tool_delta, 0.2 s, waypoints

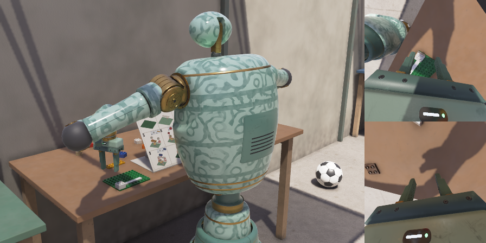R 360 635 2030, 0 100 -1, 25 1 97, 50. L -291 580 1370, 0 100 0, -91 0 43, 51. Base. Camera 692, 0 28 96, 100 1 0

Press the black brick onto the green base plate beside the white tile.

R500501499500500500499 L499499500500501500500 B514452570
